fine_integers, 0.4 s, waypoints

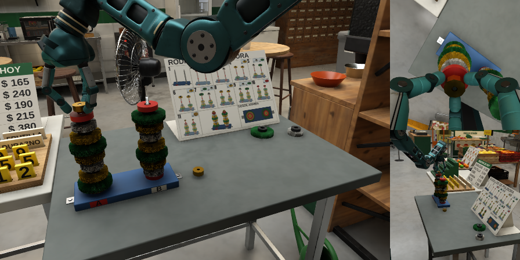R 598 192 247, 0 0 -100, -42 -91 0, 33, tips 0 -26 152, 21 12 151, -22 13 151. Base. Camera 29 472 452, 58 -69 -42, -77 -64 -2
59835,19201,24666,30659,-6673,62,3306,0,-2557,15224,2065,1192,15073,-2172,1254,15147,0,0,0

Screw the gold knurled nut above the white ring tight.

59837,19192,24766,31326,-2998,9,3798,0,-2702,15224,2263,1291,15175,-2407,1374,15247,-11,0,0
